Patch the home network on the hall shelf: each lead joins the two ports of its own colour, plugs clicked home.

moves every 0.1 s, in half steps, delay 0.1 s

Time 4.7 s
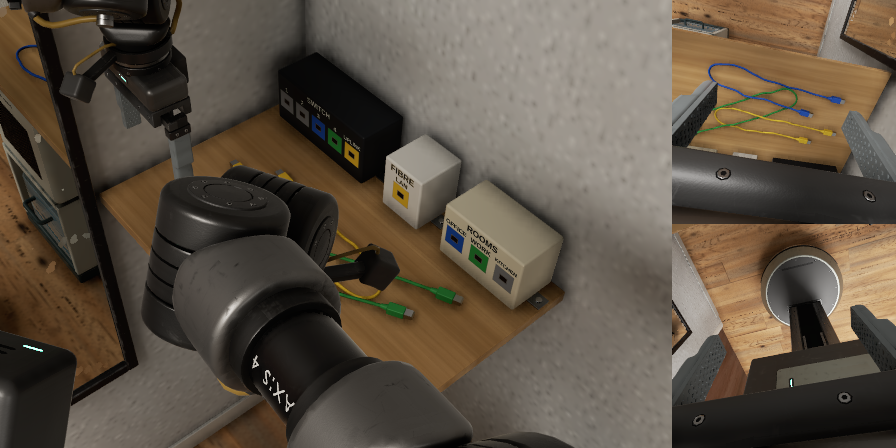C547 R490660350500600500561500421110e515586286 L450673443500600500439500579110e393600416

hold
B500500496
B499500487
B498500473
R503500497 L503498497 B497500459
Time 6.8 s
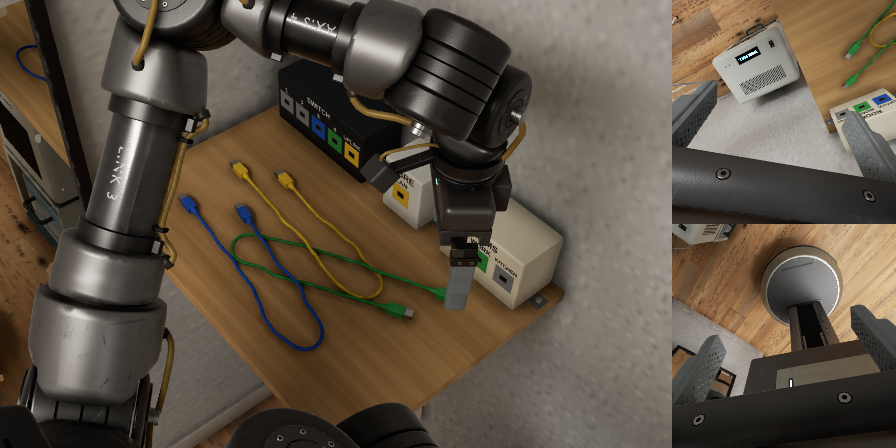C547 R508660303500600500501500400110e490586238 L531673402500600500498500600110e469600415

hold
hold
hold
hold
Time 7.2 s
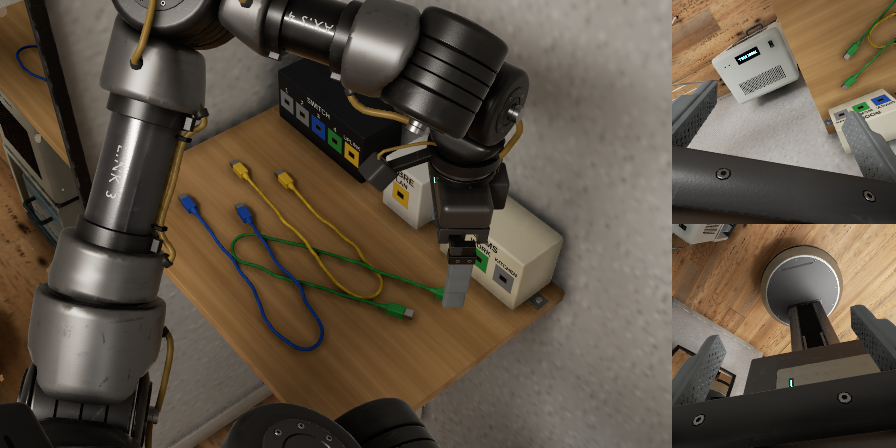C547 R508660304500600500502500400110e490586238 L531673403500600500498500600110e469600415

R500498500
hold
hold
hold
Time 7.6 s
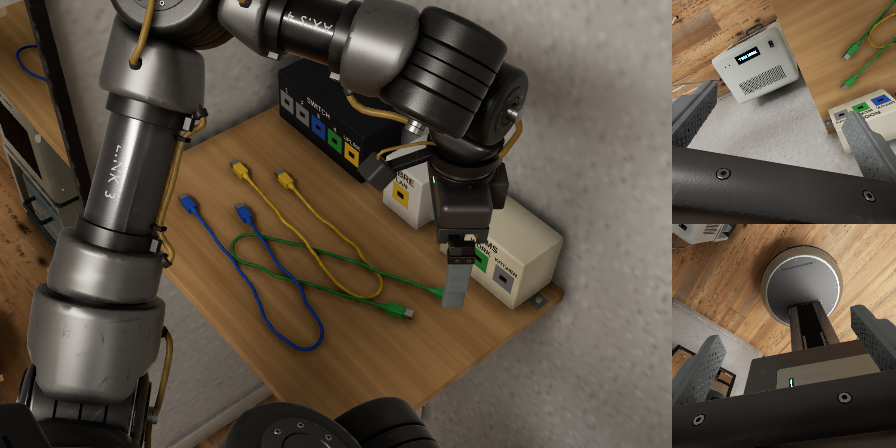C547 R508660304500600500502500400110e490586238 L531673403500600500498500600110e469600415

L504506510500502500500
L509512525500506500500
L517526553499514502500
L523538576499520502500
L523552602501526503500
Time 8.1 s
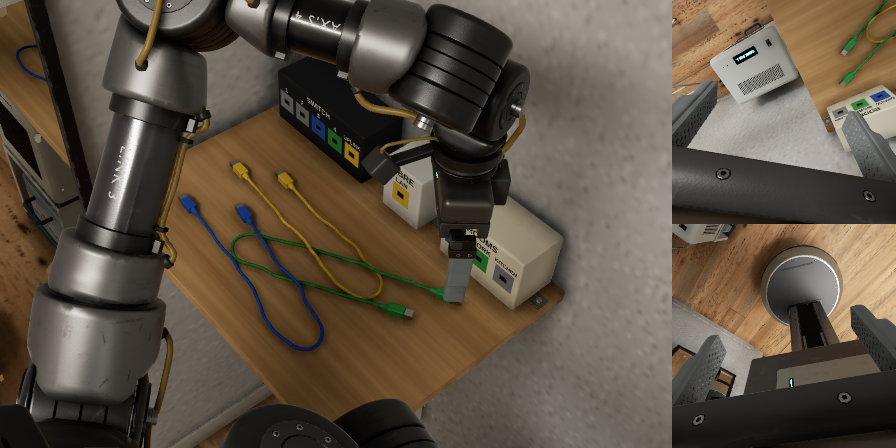C547 R508660304500600500502500400110e490586238 L533675407500600500503500600110e470601416

L519558622500530504500
L506560632501532507500
L496558632503532508480
L480554632505532509500
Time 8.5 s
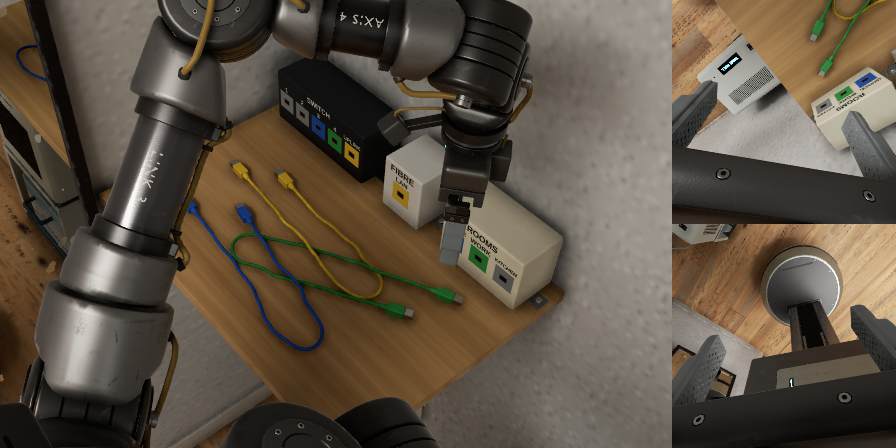C547 R508660304500600500502500400110e490586238 L536685429497600499521501598110e476607419

L471550629506532511460
L457548625507534514500
L448546621509534515468
L435542616511534515500
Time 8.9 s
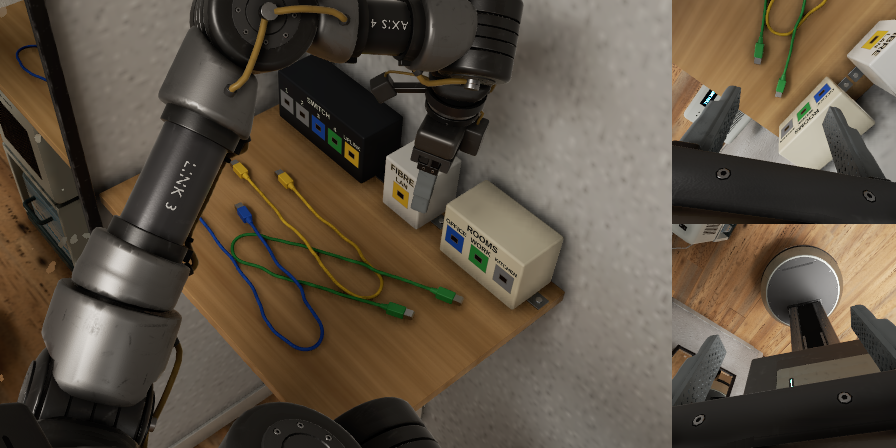C547 R508660304500600500502500400110e490586238 L530697457488599505545501589063e484615422

L424540612515534517473
L414536603516534519500
L407534596518532520500
L400530586520532521500
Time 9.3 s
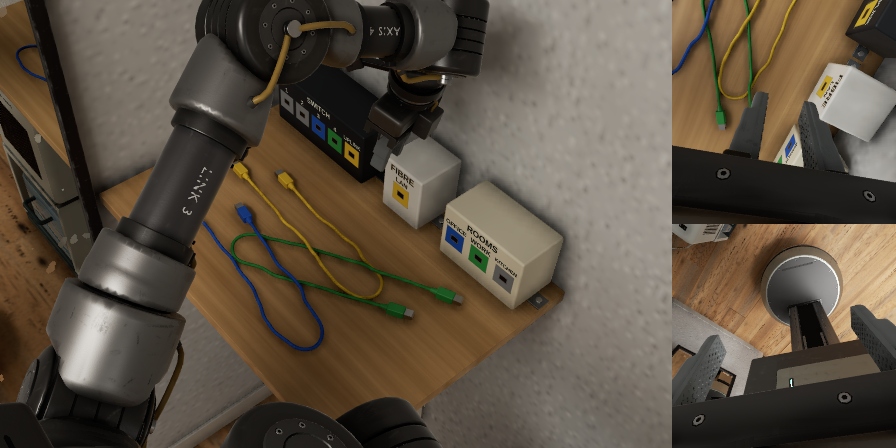C547 R508660304500600500502500400110e490586238 L517704476480597515561500579029e484618425

L397528577520532519500
L401522561521530517500
L414516547520524515500
L438510531515518511500
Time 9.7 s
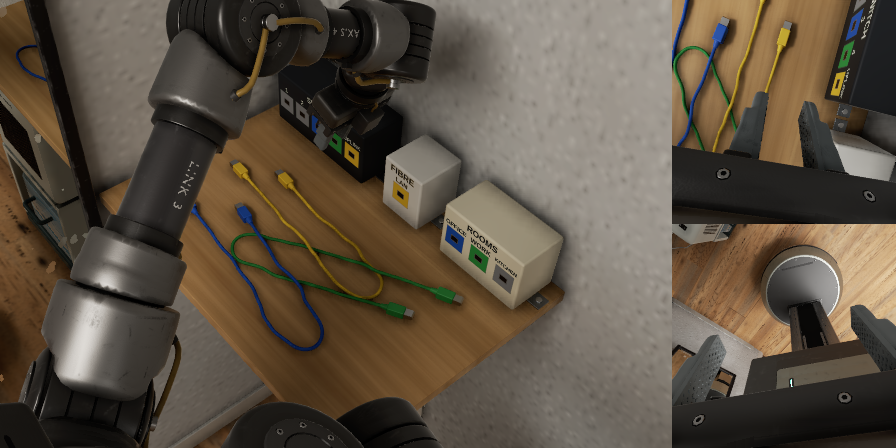C547 R508660304500600500502500400110e490586238 L498709491473591531576500565029e475619430

L461506516510512508500
L482502506505506504500
hold
hold
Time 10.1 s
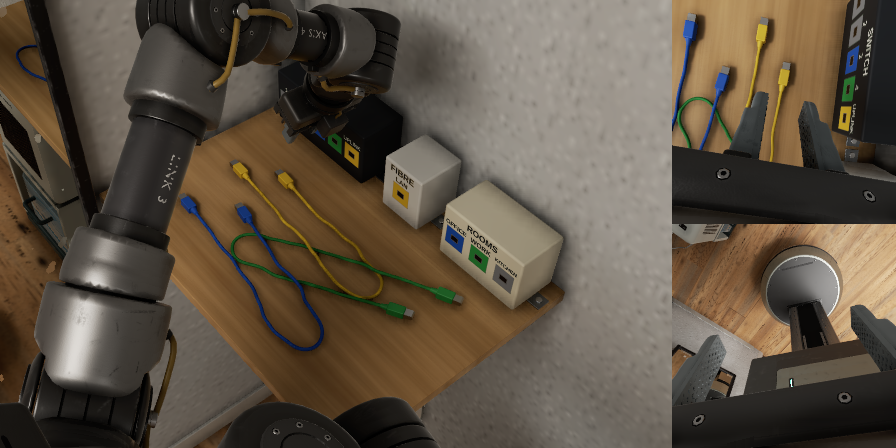C547 R508660304500600500502500400110e490586238 L489711496471587540582500557029e470618431

hold
L496520505
L493542512
L490572520e509544525
L490586524e510554528
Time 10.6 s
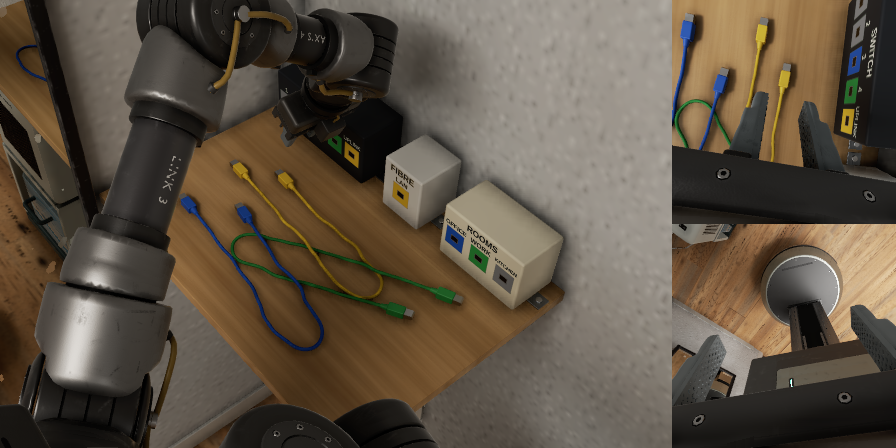C547 R508660304500600500502500400110e490586238 L488714496471587541582500557029e470621433

L486596524e509564532
L486596524e505568530
L486586524503502499500
L486576524
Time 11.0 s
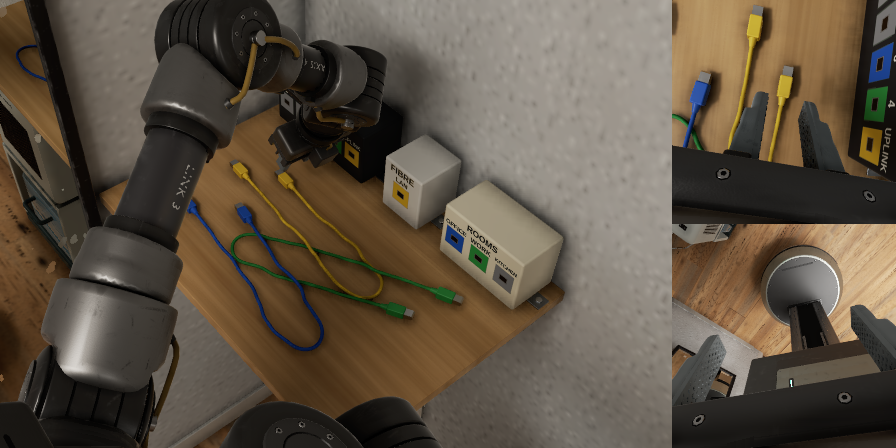C547 R508660304500600500502500400110e490586238 L486732501471587540582501557029e472633439

L487560521
L487544516500500500500
L492524510
hold
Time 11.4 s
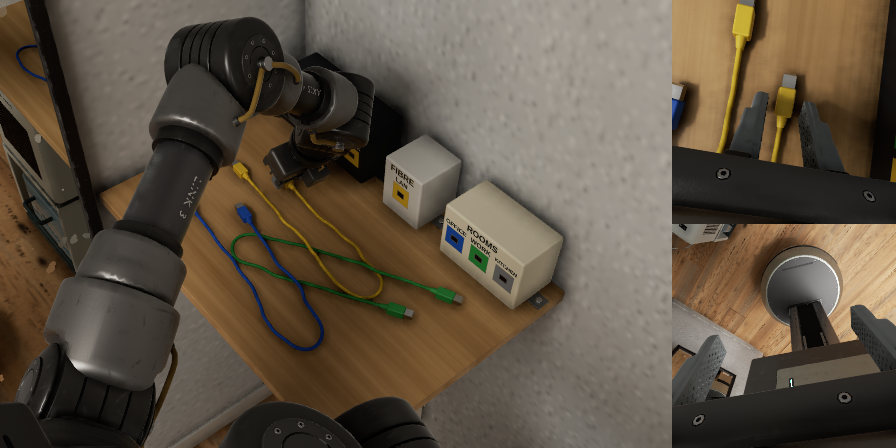C547 R508660304500600500502500400110e490586238 L483745506471586541582500557029e472643442

hold
L501498498500500500472
hold
hold
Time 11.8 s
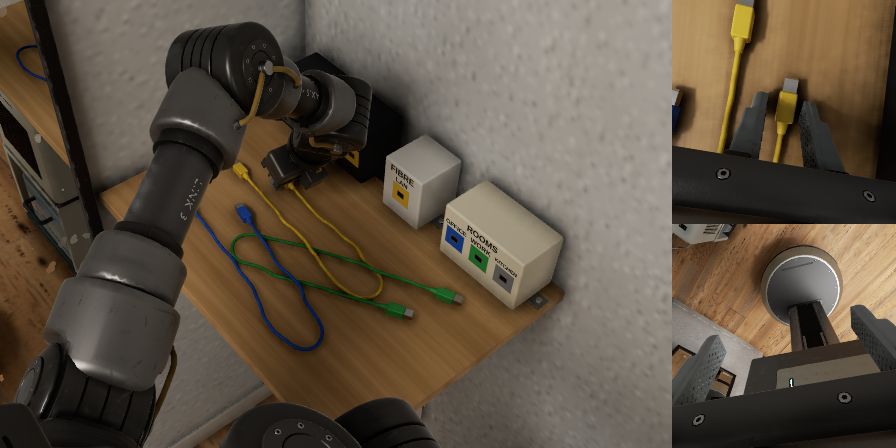C547 R508660304500600500502500400110e490586238 L483746506471586541582500557029e472644443

hold
hold
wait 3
L500470500500506500500
L503442499500514500500
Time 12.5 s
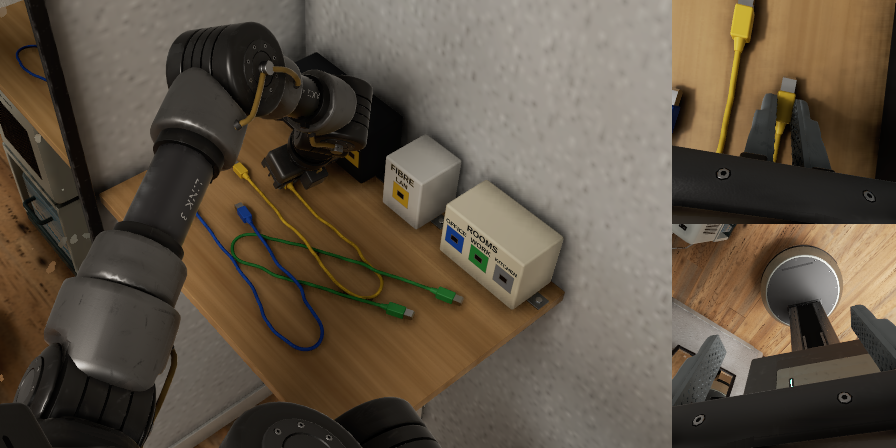C547 R508660304500600500502500400110e490586238 L483746506471586541582500557014e472644443

L508424497500530500500
L512428492500542500500
L516434487500550500500
L523440481500552500500e464428472
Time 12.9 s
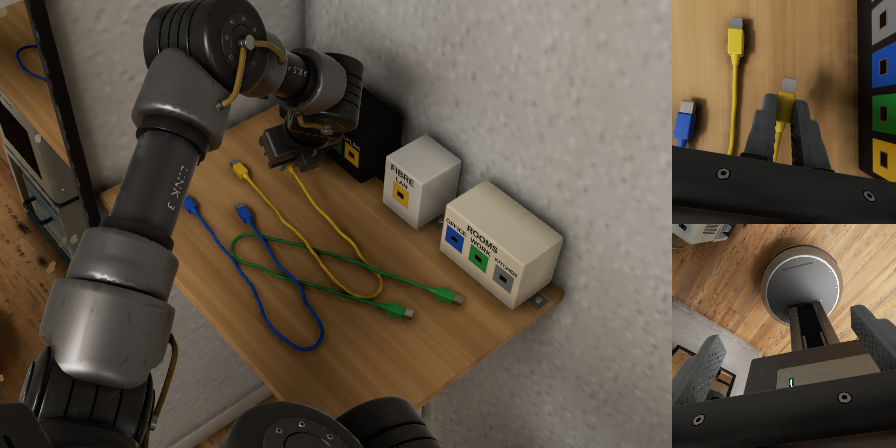C547 R508660304500600500502500400110e490586238 L485732505481587546593500538014e465629439

L530450474500554500500e469436470
L538458466500554500500
L542468457500554500500
L545476454500554500500
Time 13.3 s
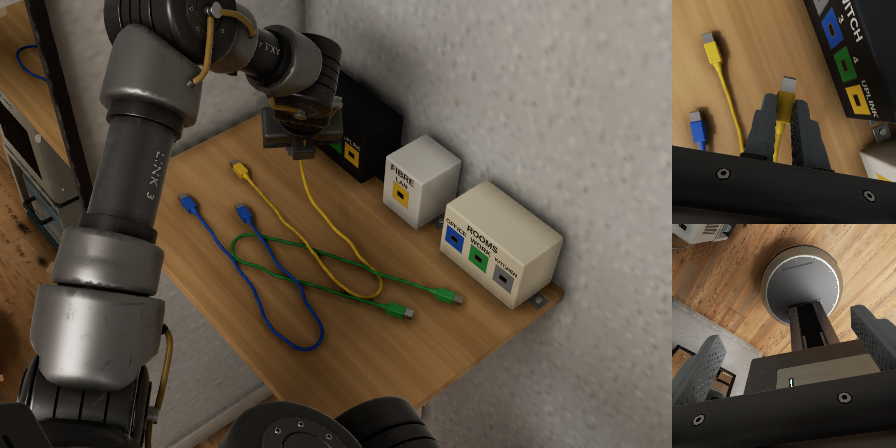C547 R508660304500600500502500400110e490586238 L490724501496586550600500507014e461620435

L548488451498554499500
L549496449498554499500
L549502449498554499500
L551506450500554500500
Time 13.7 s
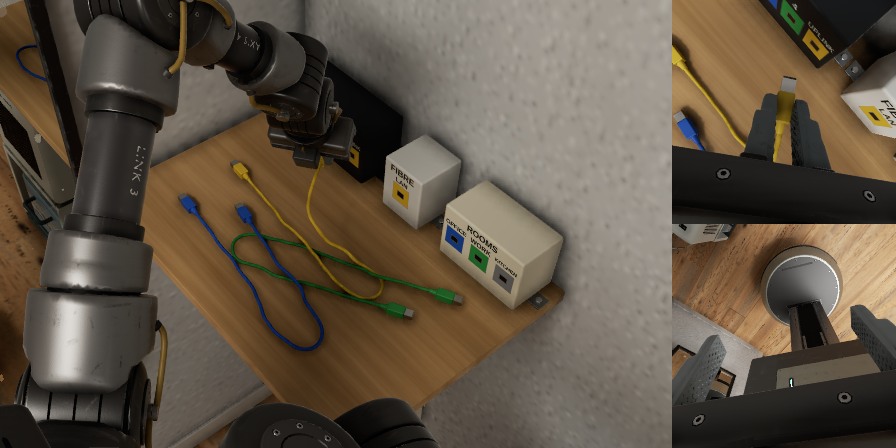C547 R508660304500600500502500400110e490586238 L499721492514587548596500471014e456615432

L551512454500554500500
L552520458500552500500e498512510
L552536467498550499500e505528519
L552550478498544499500
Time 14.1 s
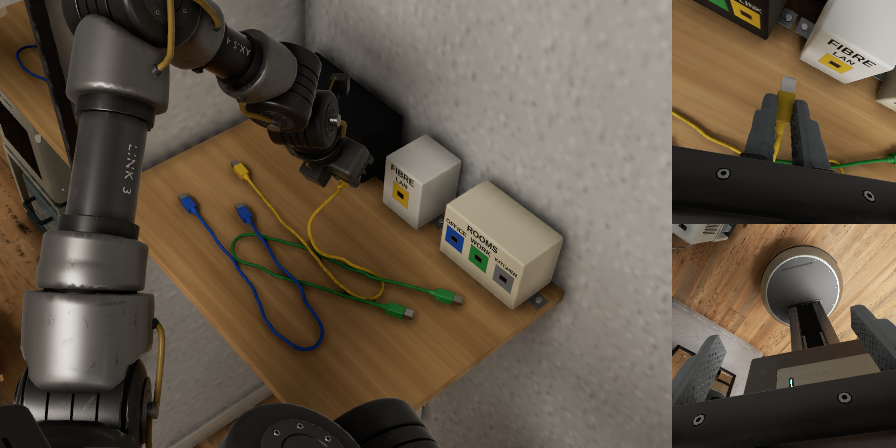C547 R508660304500600500502500400110e490586238 L509723483530587540579501439014e453615432

L545558495500530500500
L534556505501514498500
L519536508
hold
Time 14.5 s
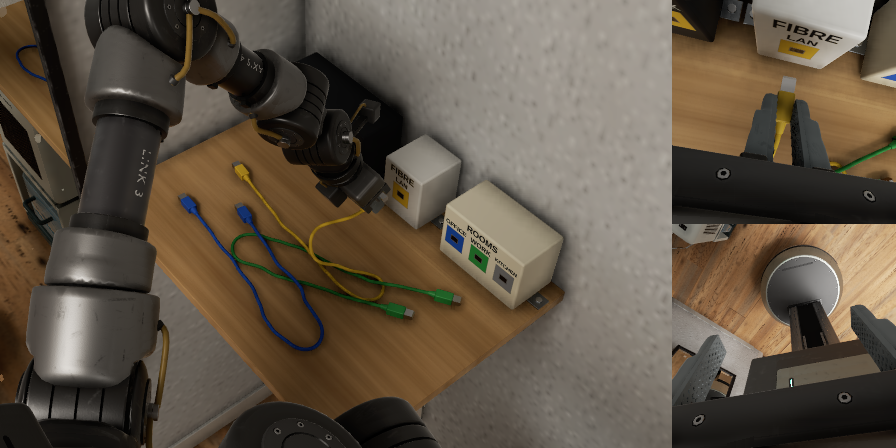C547 R508660304500600500502500400110e490586238 L518733481538587532564500424014e456624438

hold
hold
hold
hold
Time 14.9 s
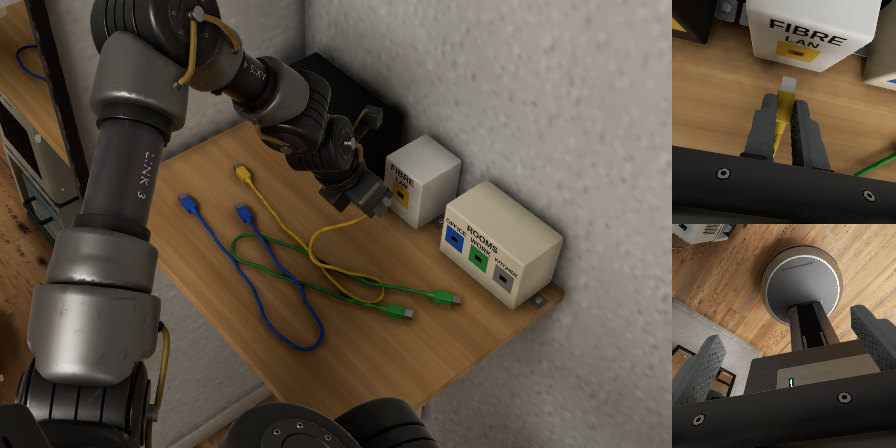C547 R508660304500600500502500400110e490586238 L518735481539586532564500424014e457626439

L511502509499500502500
L524502516499502502500
L527502518
L525502517
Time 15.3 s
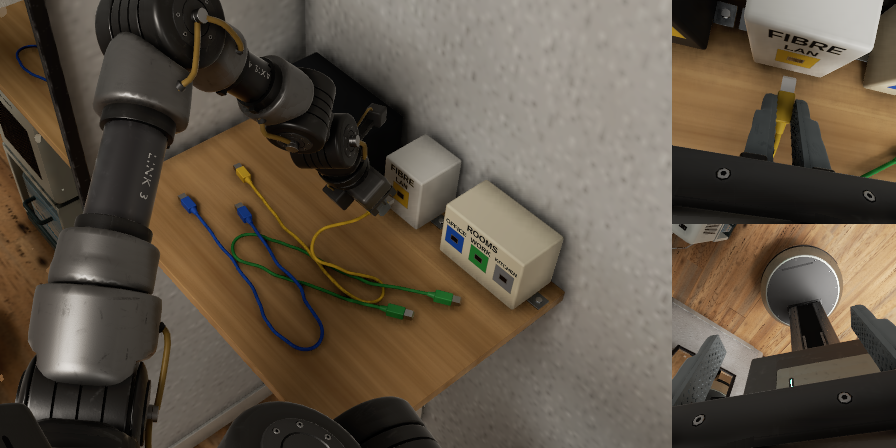C547 R508660304500600500502500400110e490586238 L521735483538587532564500423014e459628439

L520502515501500498500
L518502514
L518504514502500496500
L521504517504500495500
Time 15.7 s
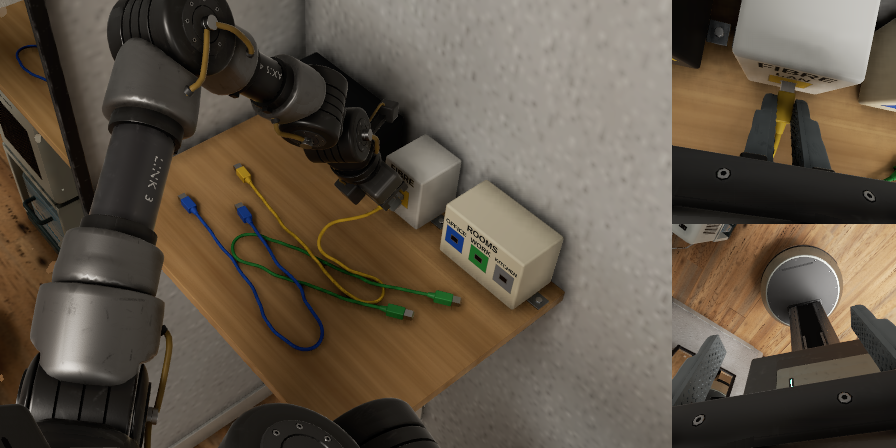C547 R508660304500600500502500400110e490586238 L524735485538587532564500423014e460630440

L521506517507500494500
L523506518507500492500
L519506517504498495500
L516504513497498501500
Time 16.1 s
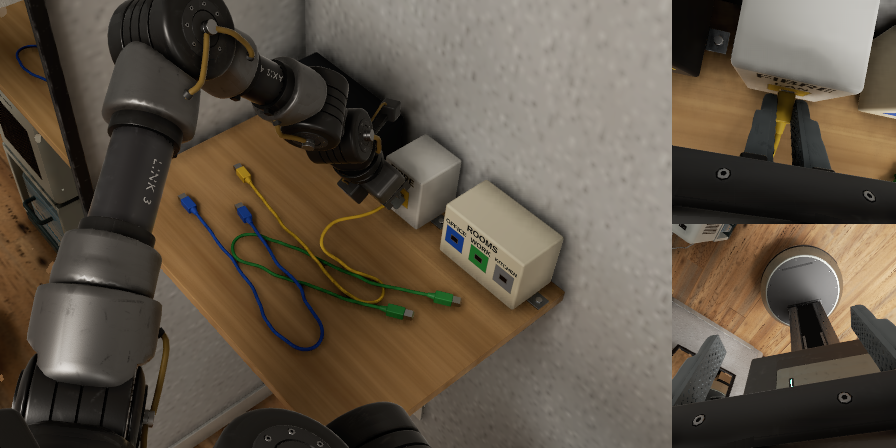C547 R507660303500600500502500400110e490586238 L525736487540585534564500423014e460632441

L516504513496500505500
L516502513496500505500
hold
L514504512502500496500
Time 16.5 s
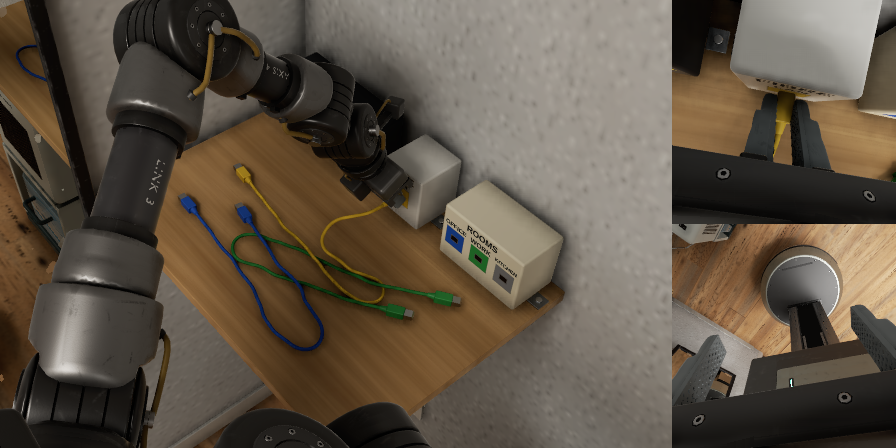C547 R507660303500600500502500400110e490586238 L525735487537588531564500423014e462632441

L511502509
L507500505502500496500
L502498501501500498500
L501498498
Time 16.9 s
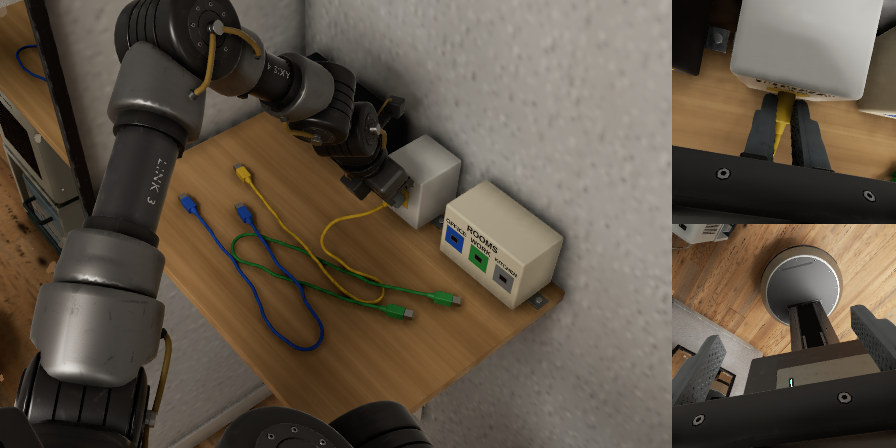C547 R508660303500600500502500400110e490586238 L525736487537588530564500423014e462631440

L500498496500500500500
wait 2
L501498498
L503500499500500500514
hold
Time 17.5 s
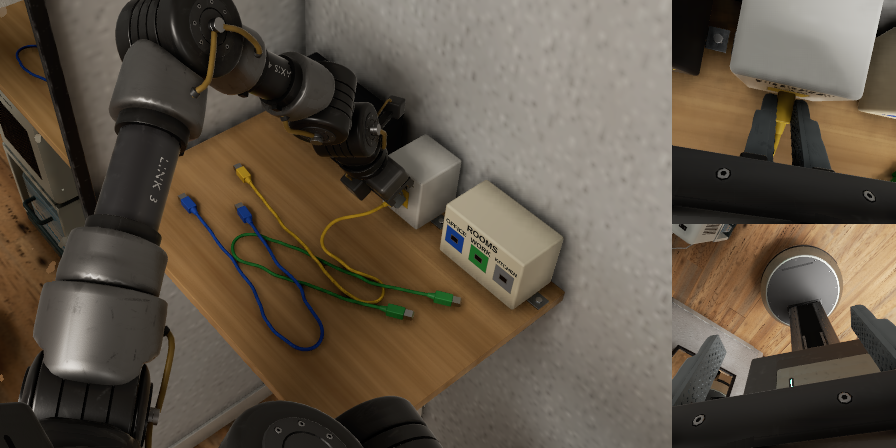C547 R508660304500600500502500400110e490586238 L525736487536588531564500423014e462631440

hold
hold
L498496499
L490478492500502500500
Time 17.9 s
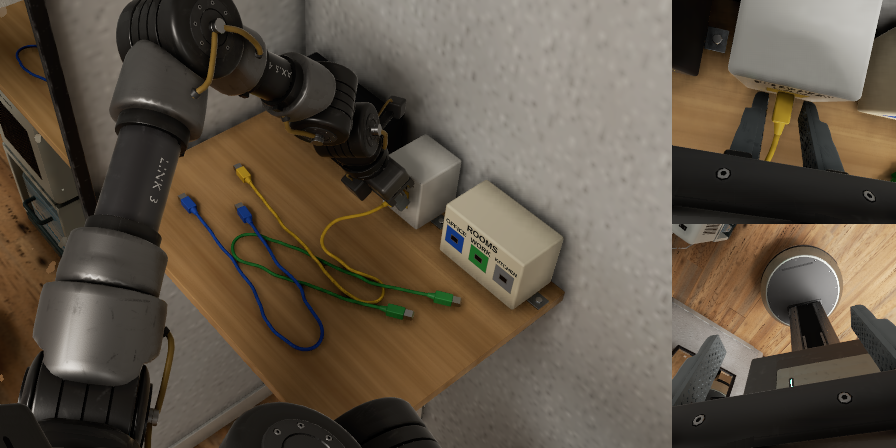C547 R508660304500600500502500400110e490586238 L526736487536588531564500423028e462631440

L483456482500508500500
L482442471500526500500
L486442460500546500500e466450477
L500454448499558497500e473462480
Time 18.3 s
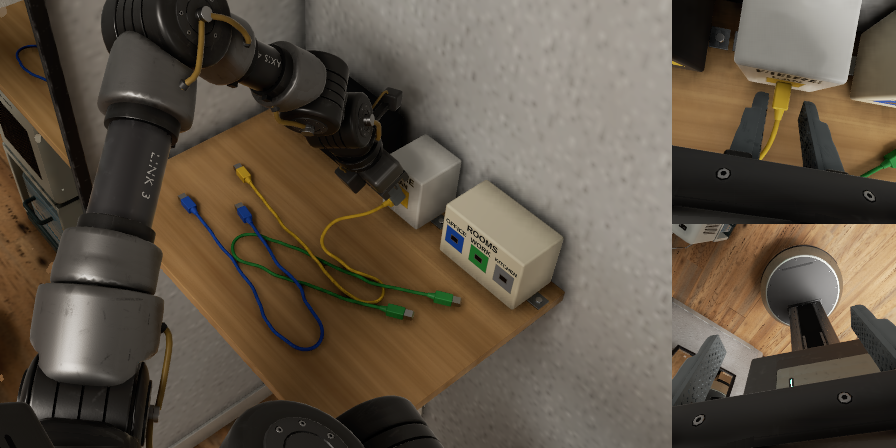C547 R508660304500600500502500400110e490586238 L523729484538588528559500419028e458625438

L514468439499564497500e484474487
L525484433499564497500
L533496431500564500500
L535508430500564500500
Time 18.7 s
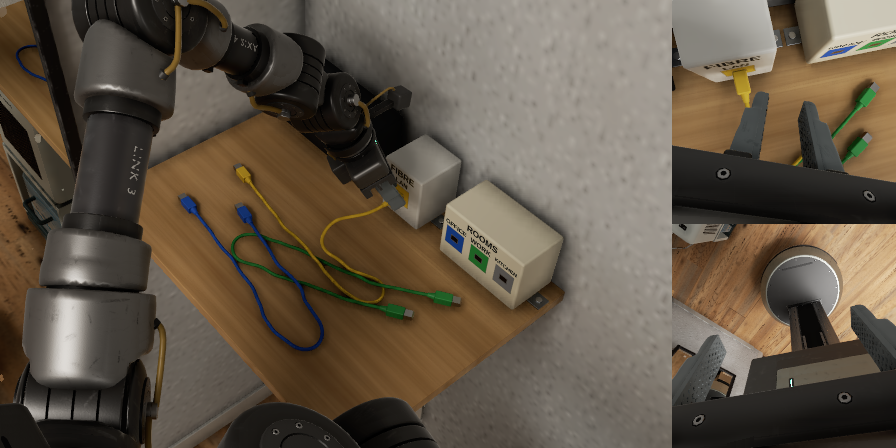C547 R508660304500600500502500400110e490586238 L525722473547587511522500402028e454619435

L534518434499564497500
L529526439499562497500
L525530445499558497500
L521532454501544498500
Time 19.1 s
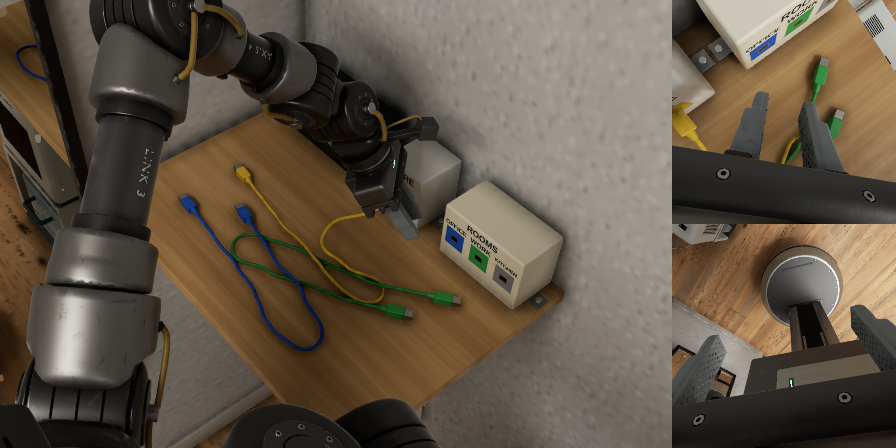C547 R508660304500600500502500400110e490586238 L531725460548587490480500402028e458622436

L518532462498530499500
L512520477500516500500
L504506491500506500500
hold
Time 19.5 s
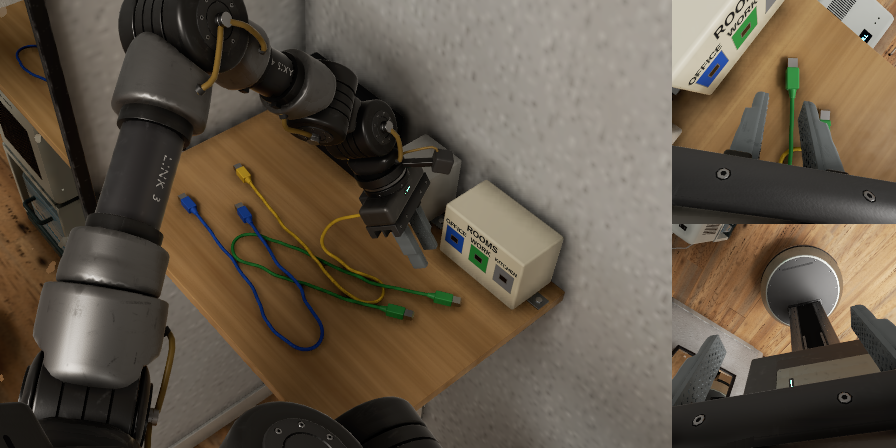C547 R508660304500600500502500400110e490586238 L535731453545587479457500410028e464626438

L498498499
hold
L503506497500496500500
L507516492500490500500
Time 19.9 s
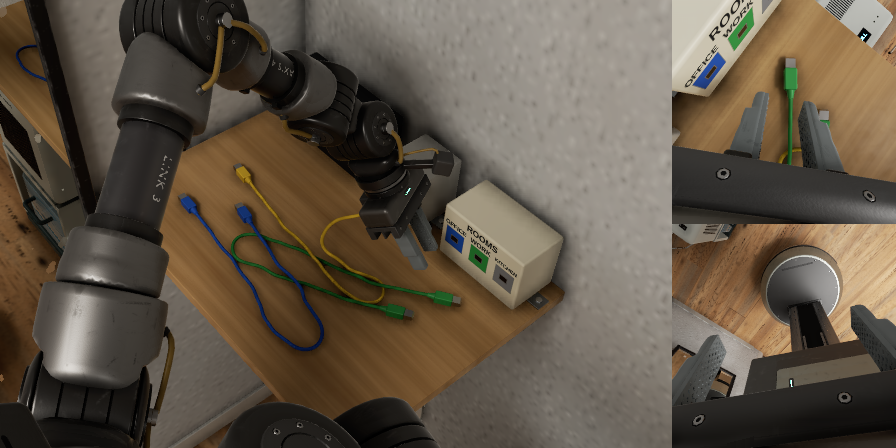C547 R508660304500600500502500400110e490586238 L535731453545587479457500410028e464626438

L511526485500482500500
L514534482500474500500
L517542481500472500500
L521548480500478500500
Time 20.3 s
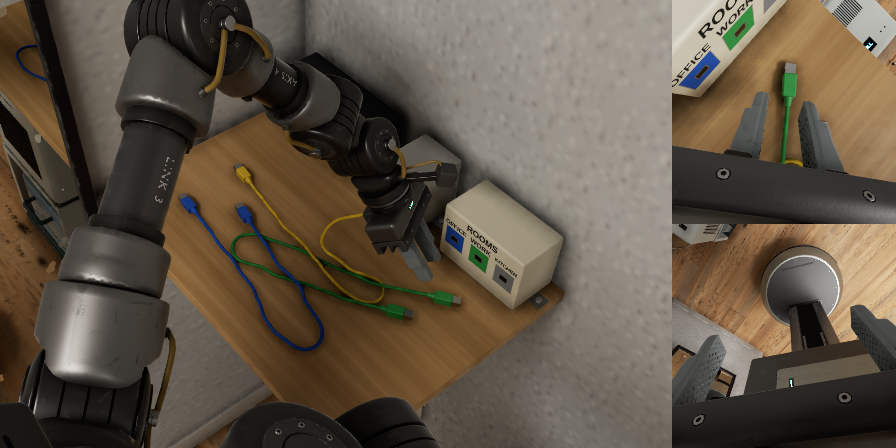C547 R508660304500600500502500400110e490586238 L537735450547587483467500406028e465628439

L521548485500486500500
L522542489e525532508
L515528495e520522504
L508512497
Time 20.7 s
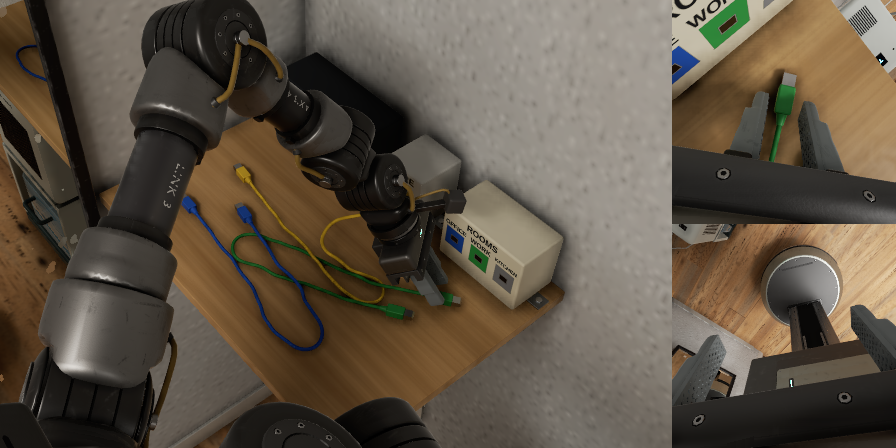C547 R508660304500600500502500400110e490586238 L541744447548587489478500403028e468635441

L503502499
hold
L500500500501500498472
L500500500
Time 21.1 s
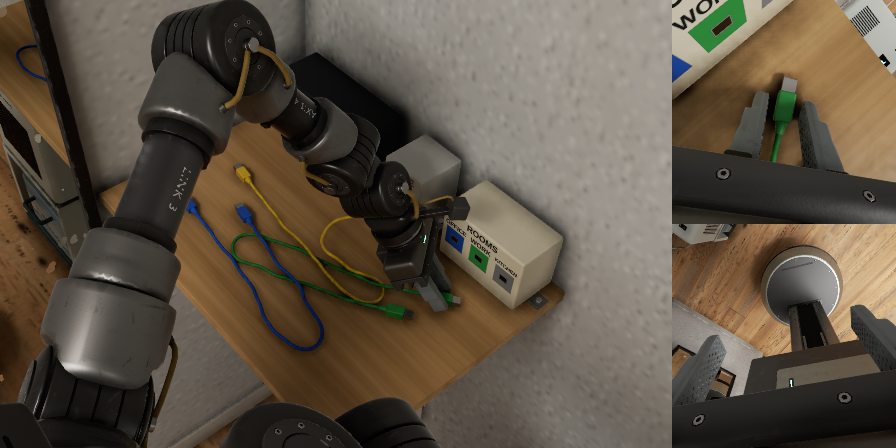C547 R508660304500600500502500400110e490586238 L542746447548587489478500403028e470636441

L500500500500500500500
hold
hold
hold
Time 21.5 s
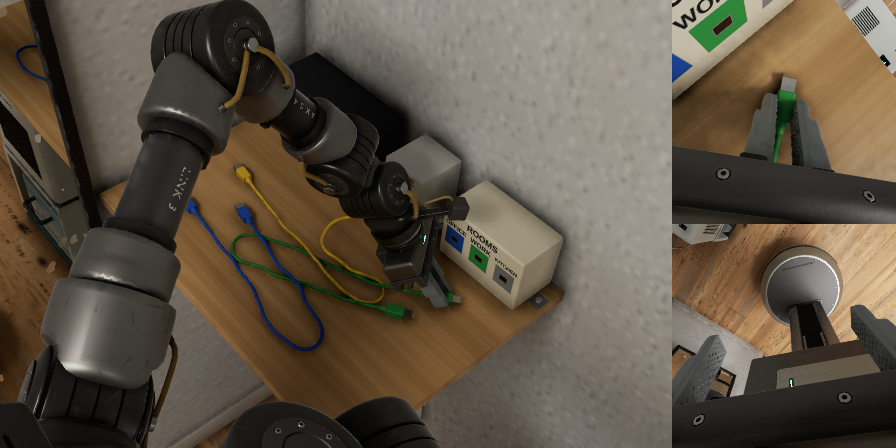C547 R508660304500600500502500400110e490586238 L542746447549587489478500403014e470636441

L500472500
L499442502500498500500
L496410505500490500500
L487398512500482500500
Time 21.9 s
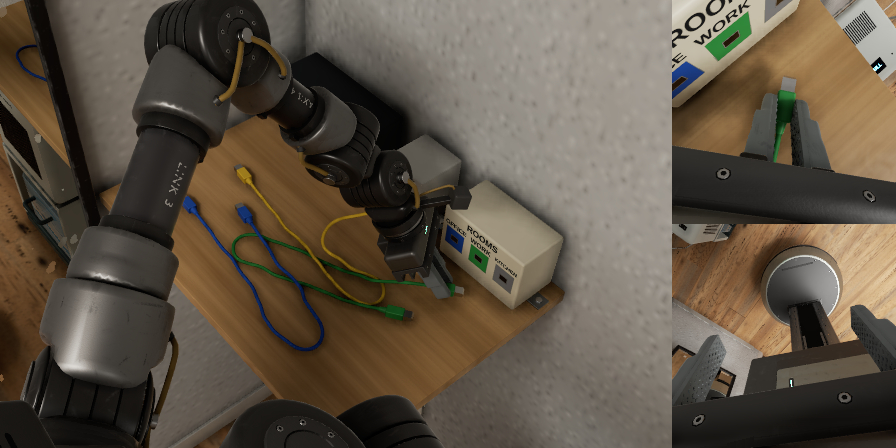C547 R508660304500600500502500400110e490586238 L542739448549587489479500402014e468633440

L473398530500474500500
L458410550500468500500
L441436571499464502500e447452476
L430460581499464502500e450468484
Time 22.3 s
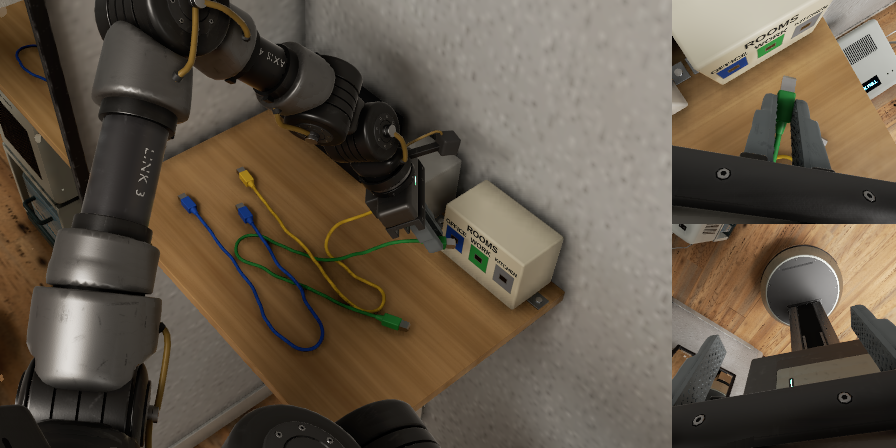C547 R508660304500600500502500400110e490586238 L536721454550586498497500400014e460619434

L422482589500464500500
L421494588502464501500
L419500592502464501500
L420500590502464501500
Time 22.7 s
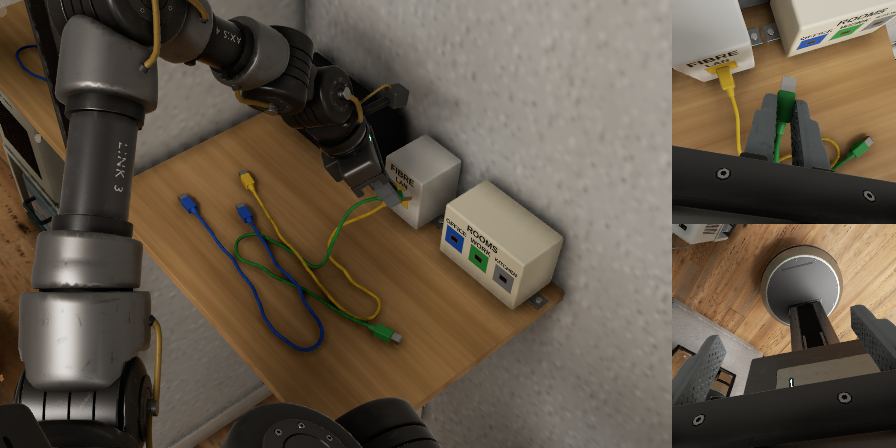C547 R508660304500600500502500400110e490586238 L521717471549587510521500402014e450615433

L419500592500464500500
L418500590500462500500
L420502590500464500500
L422506589502464501500
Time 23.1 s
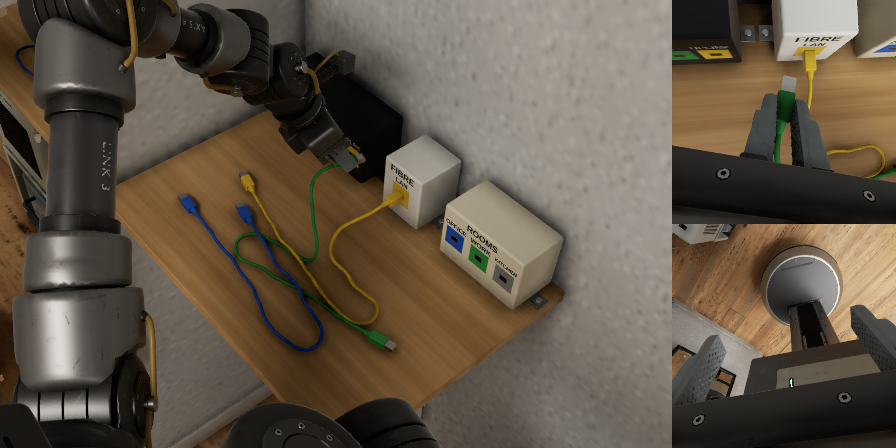C547 R508660304500600500502500400110e490586238 L503717491545586523547499412014e441618434

L433522585501468503500
L448538580501472503500
L470558568500480500500
L491568555500488500500
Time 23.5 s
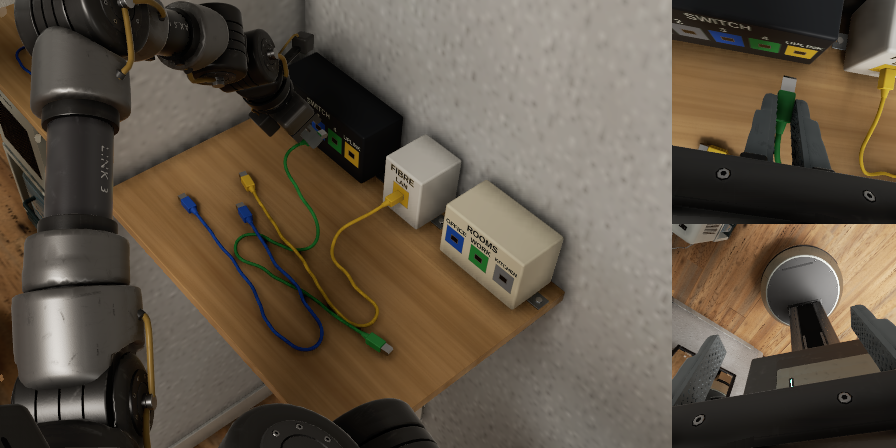C547 R508660304500600500502500400110e490586238 L493722505539587530561500421014e439623437

L505570535
L513560521
L510536508
hold
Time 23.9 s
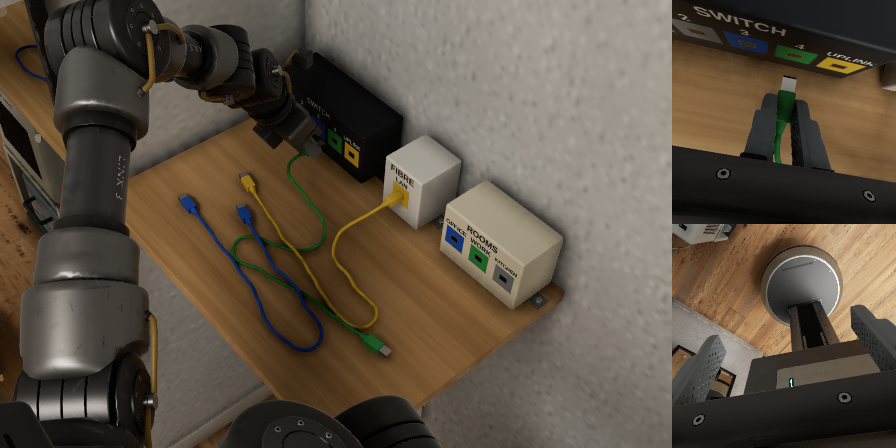C547 R508660304500600500502500400110e490586238 L494735512538587531564500423014e443637444

hold
hold
hold
hold
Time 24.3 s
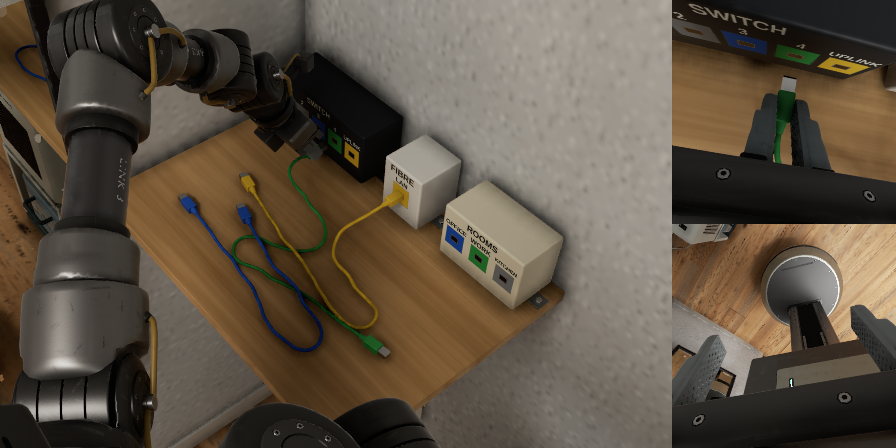C547 R508660304500600500502500400110e490586238 L494735512538587532564500423014e443637444

L512500507
L521500513
L524502516
L520502515503500499500
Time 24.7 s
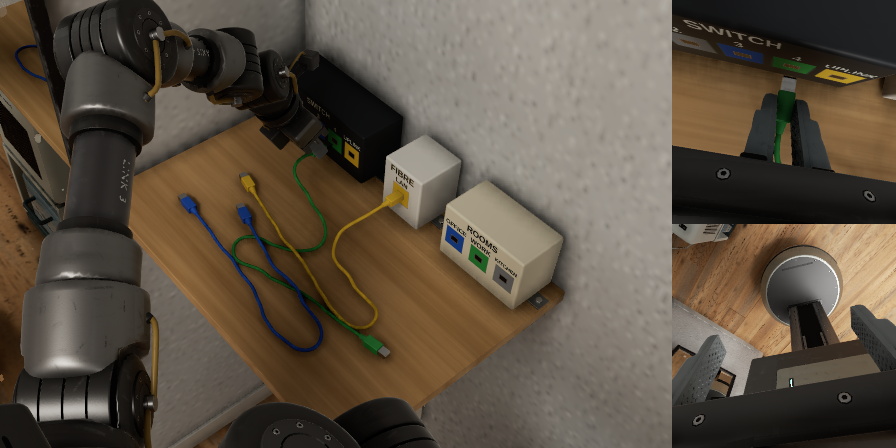C547 R508660304500600500502500400110e490586238 L496735514538587531564500423014e444638445

L518502514
L516500513
L521502517502500496500
L521504517504500495500
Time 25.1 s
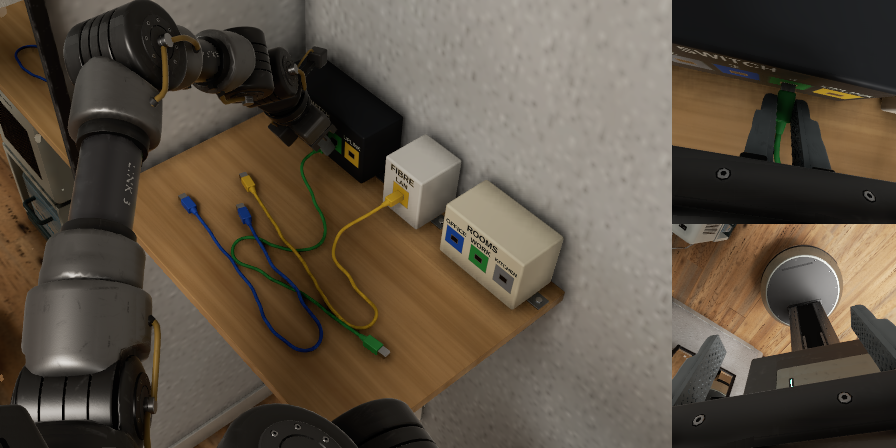C547 R508660304500600500502500400110e490586238 L499736516538587532564500423014e446641446

L521506517507500492500
L519506517507500492500
L516504513502500496500
L517502511497500501500
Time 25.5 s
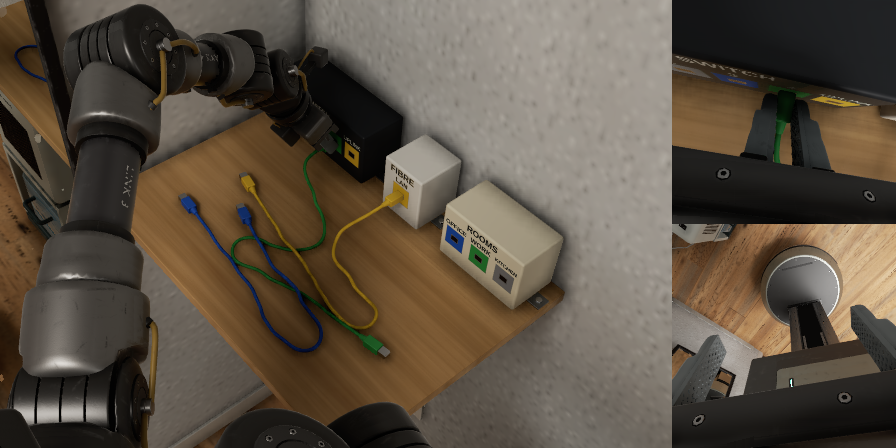C547 R507660303500600500502500400110e490586238 L500736517540585534564500423014e446643446

L517502511496500505500
L517502511496500505500
L517502511500500500500
hold
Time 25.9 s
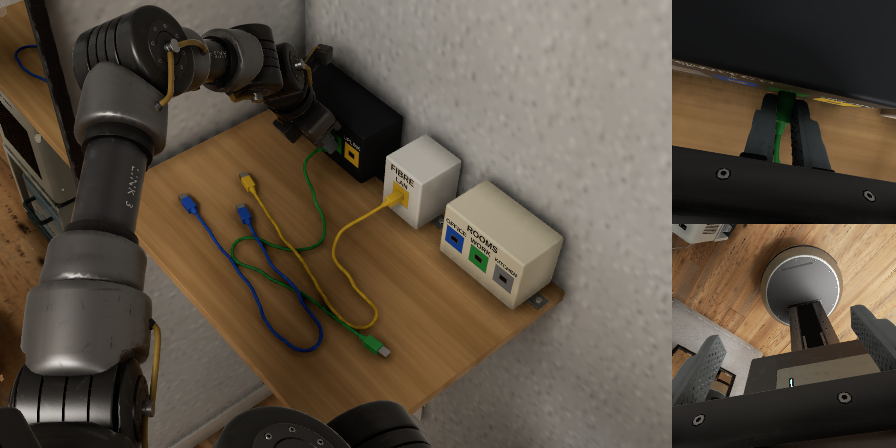C547 R507660303500600500502500400110e490586238 L500736517536588530564500423014e448643446

L511500509
L505498504503500497500
L502496501503500499500
L501496498
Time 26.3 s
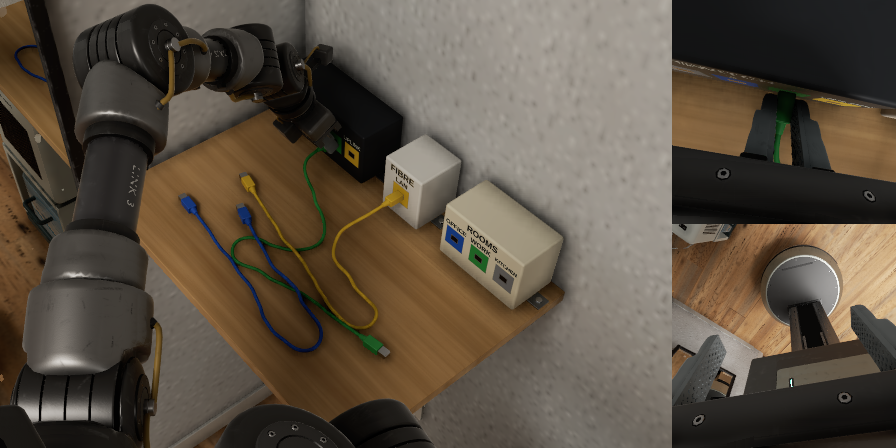C547 R508660304500600500502500400110e490586238 L500736517537588531564500423014e448642446

L502494496500500500500
hold
L499494497
hold
